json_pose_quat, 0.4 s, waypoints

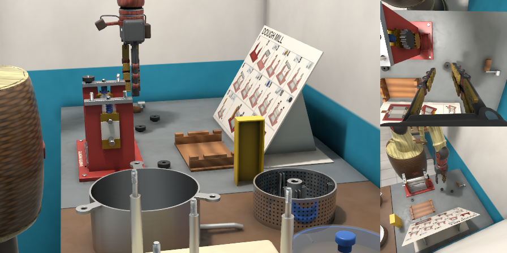R 454 161 132, -1 -1 -100, 5 100 -1, 46. Camera 126 -1412 523, 28 91 -30, 95 -30 -1
{"arm": {"position": [0.454, 0.161, 0.132], "rotation": [0.006, -0.023, -1.000, 0.004], "gripper": 0.046}}

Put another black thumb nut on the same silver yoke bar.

{"arm": {"position": [0.472, 0.174, 0.062], "rotation": [0.004, 0.176, -0.984, 0.002]}}
